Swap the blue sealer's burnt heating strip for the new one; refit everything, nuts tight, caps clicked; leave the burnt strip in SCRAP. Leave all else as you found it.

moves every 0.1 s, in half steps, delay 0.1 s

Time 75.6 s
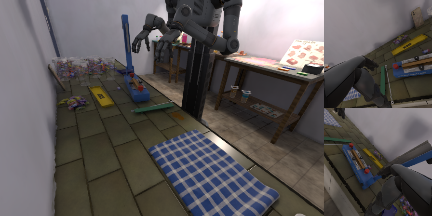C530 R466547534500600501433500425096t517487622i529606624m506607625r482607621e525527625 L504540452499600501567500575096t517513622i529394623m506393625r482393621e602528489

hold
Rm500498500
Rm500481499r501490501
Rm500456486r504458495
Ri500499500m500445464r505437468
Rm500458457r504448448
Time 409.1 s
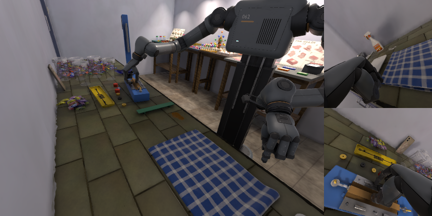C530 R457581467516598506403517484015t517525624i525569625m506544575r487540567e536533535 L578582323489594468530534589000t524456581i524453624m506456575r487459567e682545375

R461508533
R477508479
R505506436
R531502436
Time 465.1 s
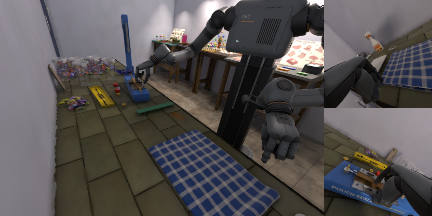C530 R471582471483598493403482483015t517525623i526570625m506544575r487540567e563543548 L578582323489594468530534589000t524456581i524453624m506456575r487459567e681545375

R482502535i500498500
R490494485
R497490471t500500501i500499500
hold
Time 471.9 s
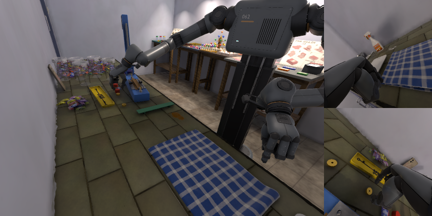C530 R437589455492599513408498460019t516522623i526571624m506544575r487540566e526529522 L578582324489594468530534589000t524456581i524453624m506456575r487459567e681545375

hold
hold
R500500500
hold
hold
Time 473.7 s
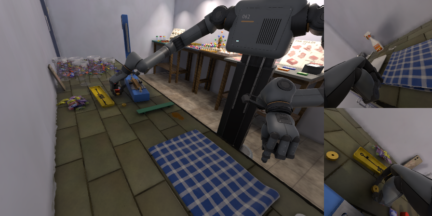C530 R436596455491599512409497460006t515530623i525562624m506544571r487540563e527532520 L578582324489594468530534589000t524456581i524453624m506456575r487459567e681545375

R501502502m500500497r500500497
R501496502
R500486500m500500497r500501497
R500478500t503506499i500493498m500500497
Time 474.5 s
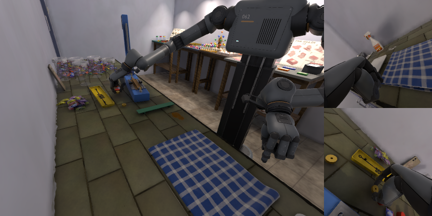C530 R436592455491599513408497460008t516529623i525563624m506544565r487542558e526530521 L578582324489594468530534589000t524456581i524453624m506456575r487459567e681545375

hold
hold
R501484502
R503468507
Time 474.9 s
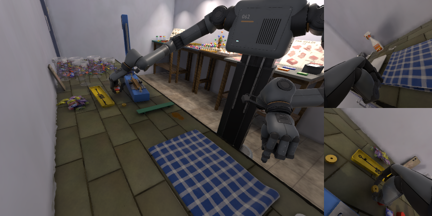C530 R436592456492599513408497460008t516530623i525563624m506545565r487542558e526530522 L578582324489594468530534589000t524456581i524453624m506456575r487459567e681545375

R509460529
R518460555
R524458581i499494499e518454583
R530460598502502499500e526440593
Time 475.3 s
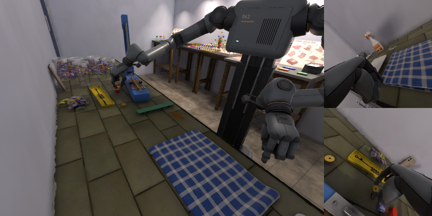C530 R438584464491599513409497460008t516530623i525563624m506545565r487542558e529523534 L578582324489594468530534589000t524456581i524453624m506456575r487459567e681545375

R533458605t501507498i499493498
R533458605t501508498i499492497m500500499r500500499
R532460601t501510498i499491497
R530466591502500499500t502511497i499490497m500500498
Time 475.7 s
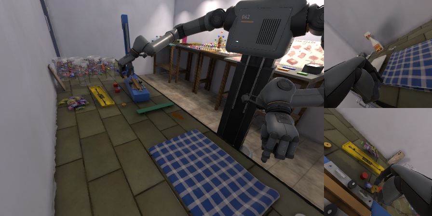C530 R444576483491599513408497460007t515530623i525563624m506545565r487542558e535512549 L578582324489594468531534589000t524456581i524453624m506456575r487459567e681545375

R522480571t503512497i499489497r500501499
R516496550i499489496
R509514527t503510498i499490497
R503524512t503506499i499493498
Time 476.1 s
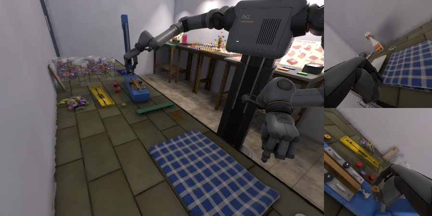C530 R450572499491599514408497460007t515531623i525562624m506545563r486543556e543503559 L578582324489594468530534589000t524456581i524453624m506456575r487459567e681545375

R500518504t503505499i499495499m500500501r500499501
hold
Rm500500502r500499502
R502500499
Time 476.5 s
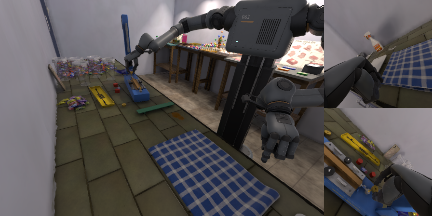C530 R450575500491599514408498460008t516530624i525563625m506545564r486542557e543504559 L578582324489594468530534589000t524456581i524453624m506456575r487459567e681545375

hold
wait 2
R502502499496500501500
R503504497492500501500
R504508499494500500500
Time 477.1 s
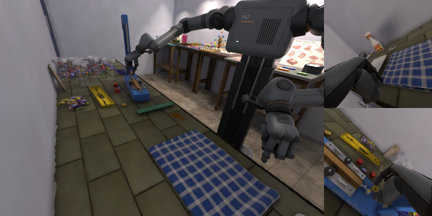C530 R450575500491599512408496460008t516530624i525563625m506545565r487542558e544505560 L578582324489594468530534589000t524456581i524453624m506456575r487459567e681545375

R500508500
R500508500
R500506500
hold
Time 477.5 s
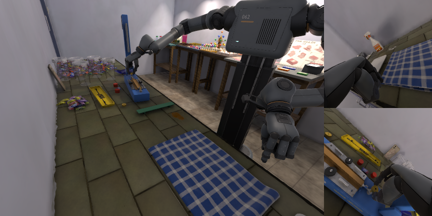C530 R450577499491599511408496460008t516530624i525563625m506545565r487542558e545506560 L578582324489594468530534589000t524456581i524453624m506456575r487459567e681545375

hold
hold
hold
hold
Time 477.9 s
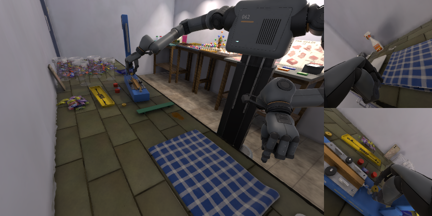C530 R450577499491599511408496460008t516530624i525563625m506545565r487542558e545507560 L578582324489594468530534589000t524456581i524453624m506456575r487459567e681545375

R500506500
R500510500
R500512500
R502512499t501504499i499495499
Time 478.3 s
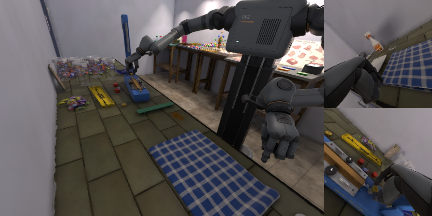C530 R450578499491599511408496460008t516530624i525563625m506545565r487542558e545508559 L578582324489594468530534589000t524456581i524453624m506456575r487459567e681545375

R502508499t500501500i500498500
Rt500499500i500501500
Rt500499500i500501500
Rt500498500i500502500
R500502500t500497500i500502500
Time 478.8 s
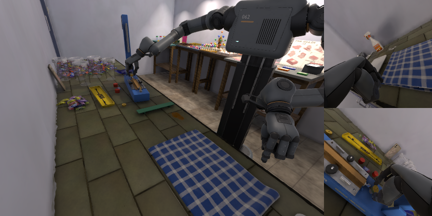C530 R450580499491599511408496460010t515529624i525565625m506545565r487542558e545508559 L578582324489594468530534589000t524456581i524453624m506456575r487459567e681545375

Rt500496500i500504500
Rt501497500m500500502r500499502
Ri500502500m500499505r500499505
Rm500500506r500499505
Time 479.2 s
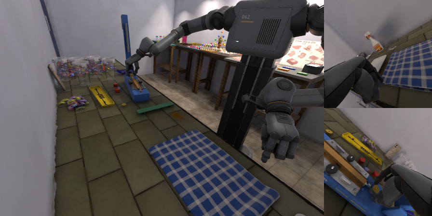C530 R450580499491599511408496460015t515525624i525568625m506545566r487542559e545509559 L578582324489594468530534589000t524456581i524453624m506456575r487459567e681545375

Rt501500500m500500506r500499505
R500500500501500502500m500500505r500499504
R501500497510506504500
R502502495521514509500
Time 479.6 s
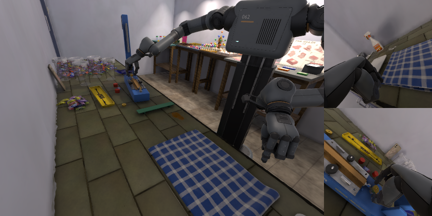C530 R450580499490599512408495461015t517525624i525569625m506544574r487540566e544510559 L578582324489594468530534589000t524456581i524453624m506456575r487459567e681545375

R501504493532524515500
R501506493540528519500
R499504492537524517500
R500502494527518513500
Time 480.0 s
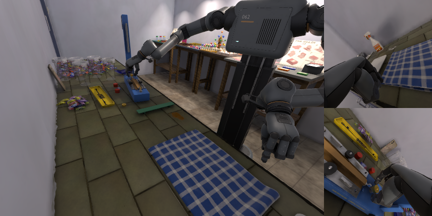C530 R450581499483591537403492475015t517525624i525569625m506544575r487540566e540517552 L578582324489594468530534589000t524456581i524453624m506456575r487459567e681545375

R501502497516510507500
hold
hold
hold
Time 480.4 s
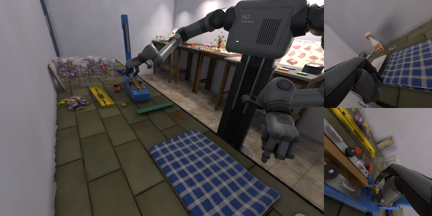C530 R450581499482586547402490481015t517525624i525569625m506544575r487540566e539519549 L578582324489594468530534589000t524456581i524453624m506456575r487459567e681545375

hold
R516500487
R528498483498500501500e503498503
R510498520e509484516
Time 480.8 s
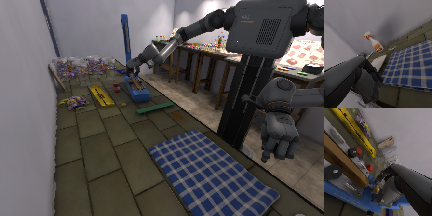C530 R453581497482587546402490481015t517525624i525569625m506544575r487540566e539519550 L578582324489594468530534589000t524456581i524453624m506456575r487459567e681545375

R481498559e511474523
R464502549i500498499e500488506
R464502506e485504484
R489500455
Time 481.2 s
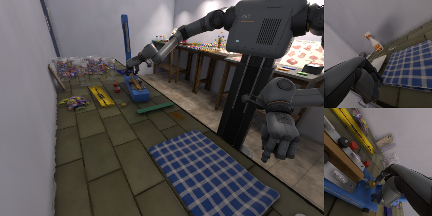C530 R447581504482587546402490481015t517525624i525568625m506544575r487540566e539517551 L578582324489594468530534589000t524456581i524453624m506456575r487459567e681545375

R519498428
R538498450500500500500
R537498496
R510500548
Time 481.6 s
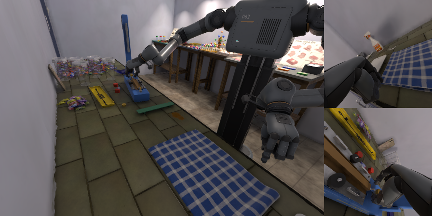C530 R453580495482587546402490481015t517524624i525568625m506544575r487540566e539520549 L578583323489594468530534589000t524456581i524453624m506456575r487459567e681545375

R481502572
R464502549e499482507
R464500506
R488498453
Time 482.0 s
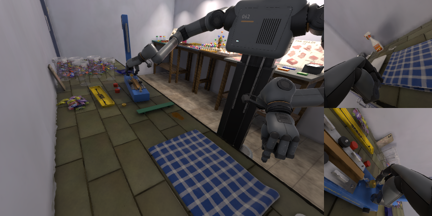C530 R447581504482587546402490481015t517524624i525568625m506544575r487540566e539517551 L578582324489594468530534589000t524456581i524453624m506456575r487459567e681545375

R519500428
R539498452
R539498495
R510500548
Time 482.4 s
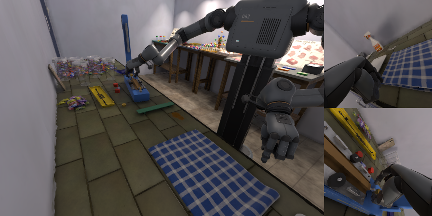C530 R453581495482587546402490481016t517524624i525568625m506544575r487540566e539520549 L578583323489594468530534589000t524456581i524453624m506456575r487459567e681545375

R479500571e514468529
R464502549i500499500e497480508
R465502503
R490500452
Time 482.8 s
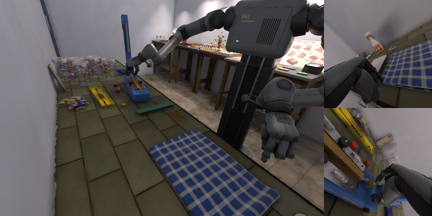C530 R448581504482587546402490481015t517524624i525568625m506544575r487540566e540516552 L578582324489594468530534589000t524456581i524453624m506456575r487459567e681545375

R519498428
R537498453
R537498496
R512500547
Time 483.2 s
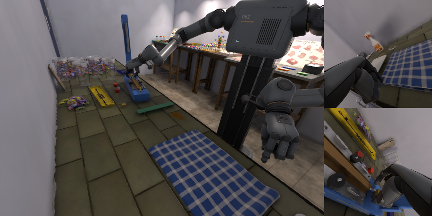C530 R452581495482587546402490481016t517524624i525568625m506544575r487540566e537520548 L578583323489594468530534589000t524456581i524453624m506456575r487459567e681545375

R481500570e514468529
R464502549e499480509
R464502506
R490500452
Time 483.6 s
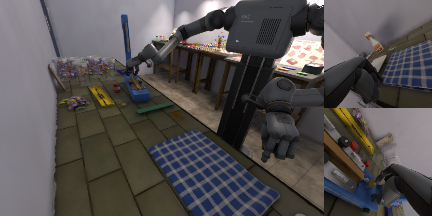C530 R448581504482587546402490481016t517524624i525568625m506544575r487540566e540516552 L578582324489594468530534589000t524456581i524453624m506456575r487459567e681545375

R519498428
R537498453
R539498489
R527500509
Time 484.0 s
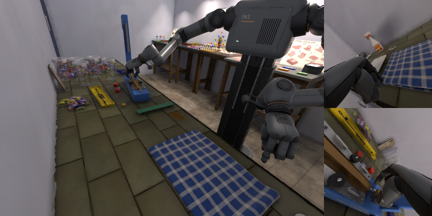C530 R452581495482587546402490481016t517524624i525568625m506544575r487540566e537520548 L578583323489594468530534589000t524456581i524453624m506456575r487459567e681545375

hold
hold
hold
R485500538
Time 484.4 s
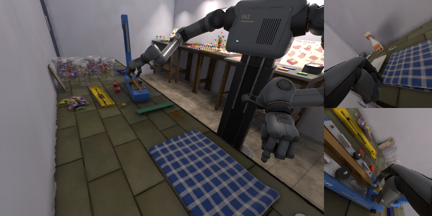C530 R454581495482587546402490481015t517524624i525568625m506544575r487540566e539520550 L578582324489594468530534589000t524456581i524453624m506456575r487459567e681545375

R470500570e510468524
R462500550
R464500506
R490500454
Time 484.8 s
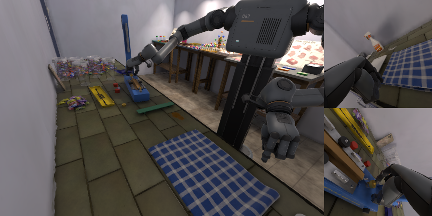C530 R448581504482587546402490481016t517524624i525568625m506544575r487540566e540516552 L578582324489594468530534589000t524456581i524453624m506456575r487459567e681545375

R520500427
R536498451
R537496496
R510500548e517474532
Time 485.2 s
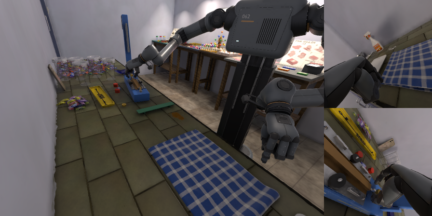C530 R452581494482587546402490481016t517524624i525568625m506544575r487540566e538520548 L578583323489594468530534589000t524456581i524453624m506456575r487459567e681545375

R482502569e514468531
R479502534e501486508
R491500484
R498496468
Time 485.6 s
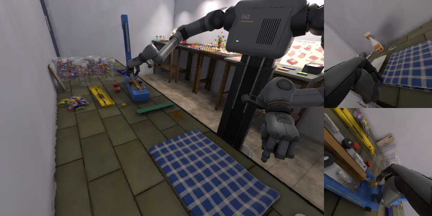C530 R450581503482587546402490481016t517524624i525568625m506544575r487540566e540516552 L578582324489594468530534589000t524456581i524453624m506456575r487459567e681545375

R500500485
hold
hold
hold
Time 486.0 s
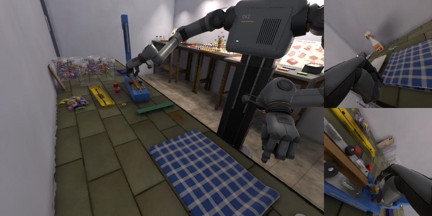C530 R450581500482587546402490481015t517524624i525568625m506544575r487540566e538518550 L578582324489594468530534589000t524456581i524453624m506456575r487459567e681545375

hold
hold
R516498485
R526496479
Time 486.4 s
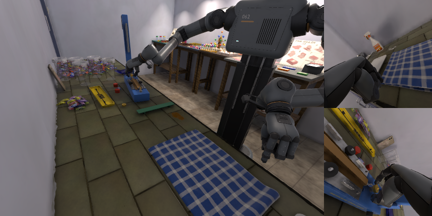C530 R451581498482587546402490481015t517524624i525568625m506544575r487540566e539518550 L578582324489594468530534589000t524456581i524453624m506456575r487459567e681545375

R508498514
R479500556
R463500547
R464502508
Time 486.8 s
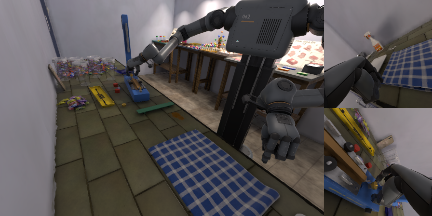C530 R449581504482587546402490481016t517524624i525568625m506544575r487540566e540516552 L578582324489594468530534589000t524456581i524453624m506456575r487459567e681545375

R489500457
R519500430503500501500e481522469
R538498450
R536496494
